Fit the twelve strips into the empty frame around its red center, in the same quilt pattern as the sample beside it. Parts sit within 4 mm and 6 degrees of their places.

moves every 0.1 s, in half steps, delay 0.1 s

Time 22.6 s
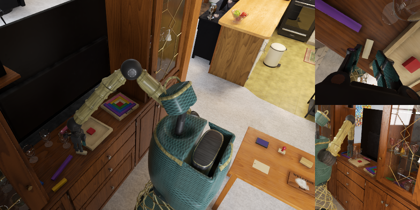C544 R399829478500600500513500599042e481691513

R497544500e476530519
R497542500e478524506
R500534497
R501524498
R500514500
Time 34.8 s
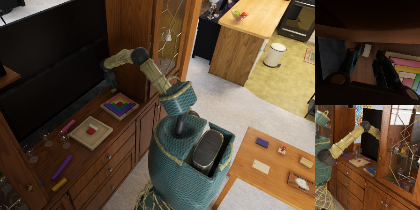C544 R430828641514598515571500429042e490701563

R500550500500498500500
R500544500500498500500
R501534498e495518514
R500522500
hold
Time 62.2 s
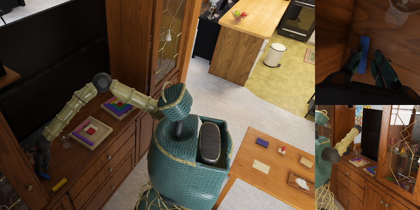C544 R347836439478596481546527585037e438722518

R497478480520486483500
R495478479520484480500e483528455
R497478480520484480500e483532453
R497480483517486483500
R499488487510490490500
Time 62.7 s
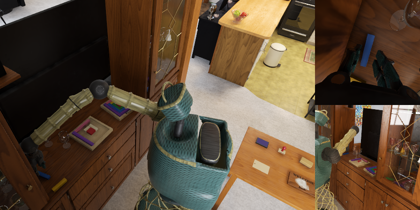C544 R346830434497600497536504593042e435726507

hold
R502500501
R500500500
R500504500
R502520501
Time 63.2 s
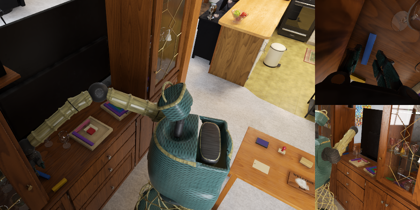C544 R346829433499600499534501594042e434728503

R503538502
R503546502501500498500
R502544501
R502534501
R502522501
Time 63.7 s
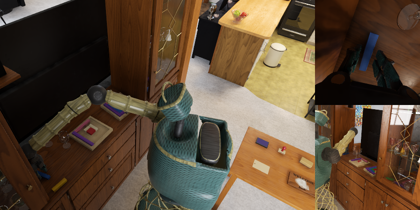C544 R346839433500600500534500594042e432733502

hold
R501502498
R501500498500500500475
hold
hold
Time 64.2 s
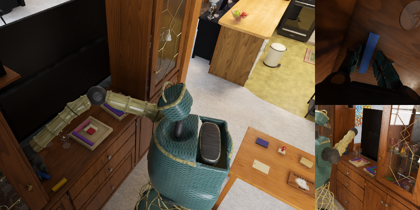C544 R347841434500600500534500594038e432734502

hold
hold
hold
R500500500500500500494
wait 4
R501478498499502502500e504490508
R504456501499500502500e509476514
R517450517501492506500e519456529
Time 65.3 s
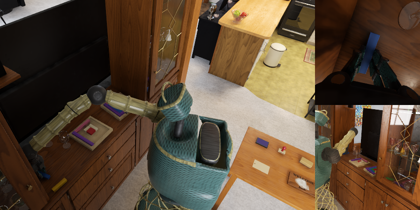C544 R347838433500600500534500594023e432733502

R530460534502484511500
R546476549502478514500
R557486561503472517500
R561492565505470516500e544432565
R561492565507470515500e546438559
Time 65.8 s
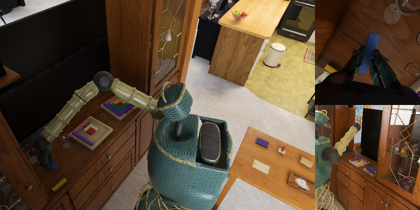C544 R358831445486599500515502599023e441716515

R563490566509470514500e549438551
R565486567511470513500
R566480569512470511500
R565476570512468511500e560444547
R566478573513468509500e559450551
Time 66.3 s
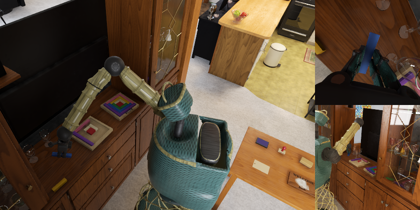C544 R376827464472596503486493599023e455698528

R566482573512468507500e558456550
R564490572514468505500e556464549
R564496572512468504500e554472552
R561502572512468501500e551480559
R561504572512468497500e548490567
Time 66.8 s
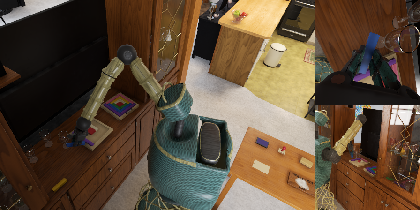C544 R394824484464593503457480588023e472687543

R560504571512468491500e545502578
R556502569509468487500e543512586
R553500563507470480500e540524591
R547498557505474476500e537532589
R544496552505476474500e533538584
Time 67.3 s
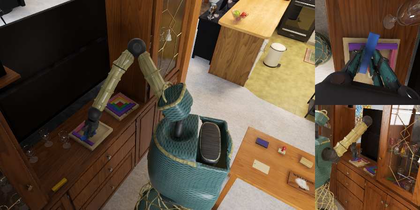C544 R410825502474597501430480569023e484688565

R541498550503478472500e526542576
R537504547501480471500
R532512541501480471500
R521526525500486480500
R507532510500494490500
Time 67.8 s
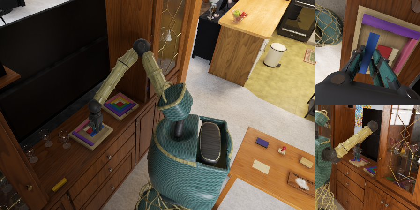C544 R420826515498600499415498553023e491699584

R502522501
hold
hold
hold
R500508500
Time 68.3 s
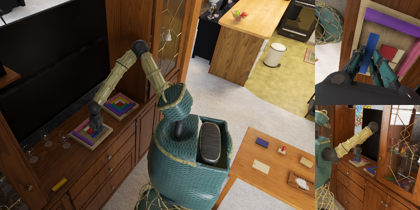C544 R421830516500600499414500552023e489701585

R500516497e488510499
R500518497e488510499
R498514499e490506497
R500512500e493504500
R501508498500500500510e494504498
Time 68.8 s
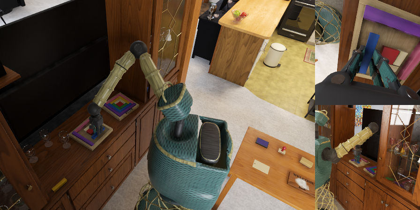C544 R421834516500600499414501552023e486703585

R501504498500500500509e498502499
hold
hold
R498496499
R498478496
R497460490500500500510
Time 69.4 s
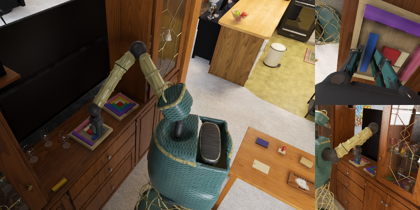C544 R421835516500600499414501552032e486703584

R488462469e496484482
R475476442e467488461
R463494418501502498500e443492439
R461506407e433498426
R461506404500502500500e434500421
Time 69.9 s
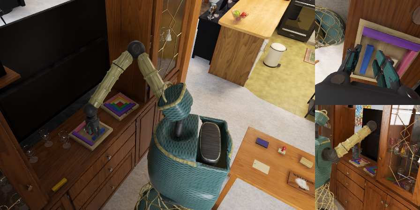C544 R416828504501600500415501552042e481700576

R461504404e438502422
R459502403499502502500e441506422
R458502402e445508423
R459498403499502502500e450510423
R459496403499504502500e454510421
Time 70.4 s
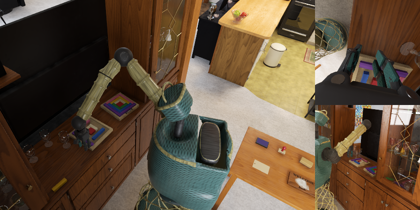C544 R404829478501600500416501554042e464700554

R461498404e455514422
R461500404500502500500e458518422
R459502403e461520422
R461504404499502502500e464522421
R462502403e466522421
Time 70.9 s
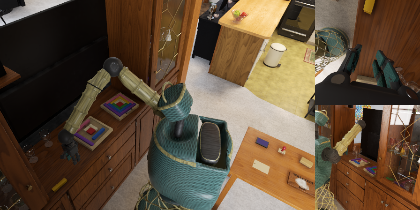C544 R393828451502600501417501556042e451705532

R461502404500502503500e469526420
R461500404500504503500e472528423
R463502408499504502500
R470500423
R479500445
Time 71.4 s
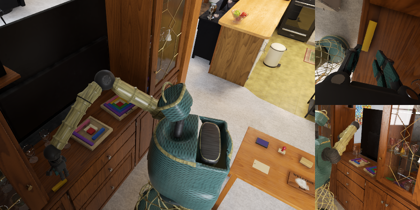C544 R382829425501600501419500558042e443712510

R489498475
R496498495
hold
hold
R501522498499502502500
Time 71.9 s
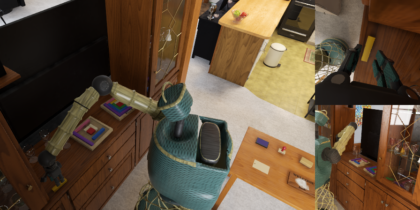C544 R379829418500600500419500558042e441715503

R501542498
R500548500e486524495
R498544499e487524498
R500534500e491518496
R502522501e495510496
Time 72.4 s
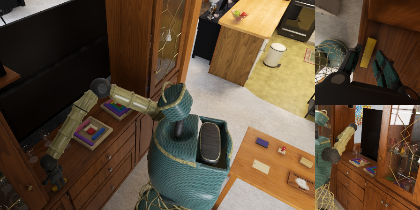C544 R379838417500600500419500559042e438719502

R500510500e498504499
hold
hold
R500498500500500500475
hold
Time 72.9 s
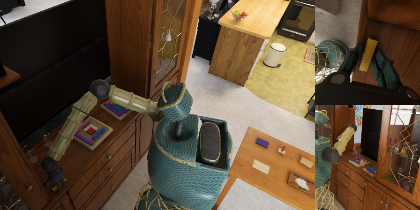C544 R379841417500600500419500559042e438721501

R500500500
hold
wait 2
R502478501
R505456506
R510448530500498500500
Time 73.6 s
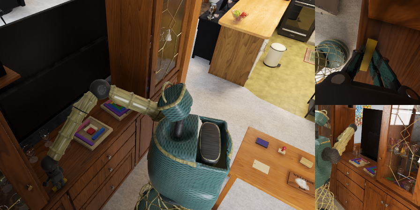C544 R379840417500600500419500559023e438720501

R515454558e521464560
R517466585e524466579
R521476603e529468588
R526482606501498498500e531472590
R525484605e532474588
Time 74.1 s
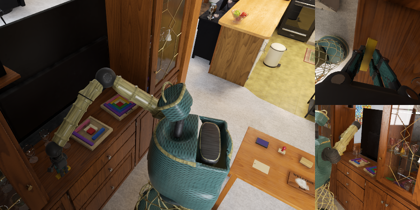C544 R383829435499600499419500558023e445710518

R524488607501498498500e535478588
R524492607e539482586
R524492609500498500500e542486585
R522492608e542488585
R517492609503498500500e543494584
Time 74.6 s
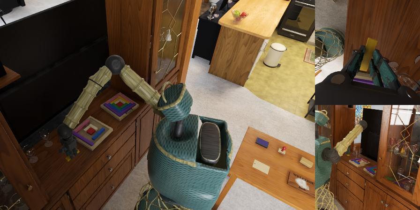C544 R390826464499600499417500556023e456704543

R512494608503496500500e542500581
R508496610e544504579
R507494609501498498500e545506578
R502494608e544510575
R498492608500498500500e547512572
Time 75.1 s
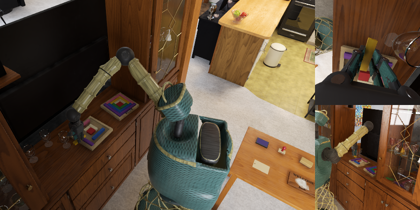C544 R394824495499600500416500554023e468704566

R498494610e546514569
R499496606503498500500e544516562
R498504588503496500500
R497516565
R497530535
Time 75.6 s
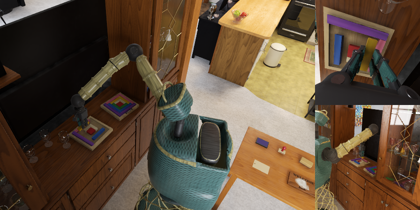C544 R394824524499600500415500552023e480708584

R499538512
R500526503
hold
hold
hold
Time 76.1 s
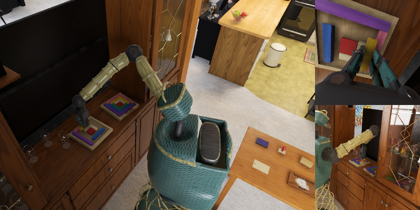C544 R394830529500600500415499552023e479711586

R500500497
R498500496
R498500496
R500500497
hold
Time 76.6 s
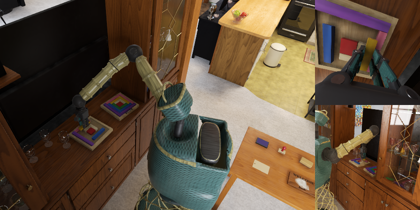C544 R393830528500600500415499552023e479711585

hold
R500508500500498500500
R500516503
R500518503e495514506
R500514500
R501510498
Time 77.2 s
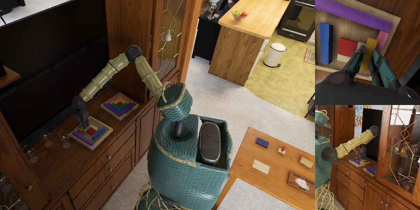C544 R393833529500600500414499551023e478713586

R501508498500500500510
R500504497500500500509
hold
R501500498
R501496498
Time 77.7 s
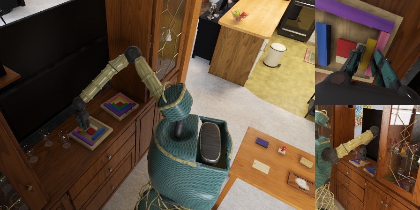C544 R393835529500600500414500551032e477714586

R501476498
R504450495500500503528
R510426483501498508500e536464502
R520414470502498511500e544452498
R524410461504498515500e547444490
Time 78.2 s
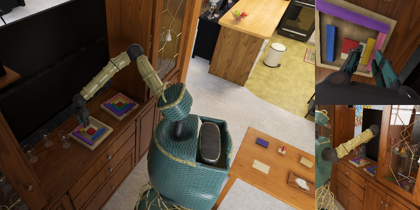C544 R394825527497600500414497551044e482709586

R528410456505498516500e551442485
R529412454503498517500e552446483
R527412453501496518500e553448485
R529412454503496520500e555450483
R529412454503496517500e555454483
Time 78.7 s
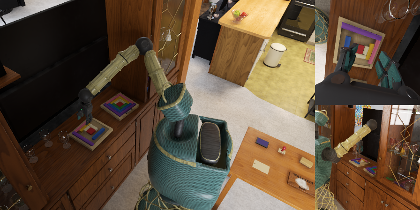C544 R402801515480598503414481548060e497693583

R527412453501496518500e555458486
R528412456500496520500e557460487
R529412457500496520500e558464488
R528410456500496520500e554472490
R527412453500494520500e538498516
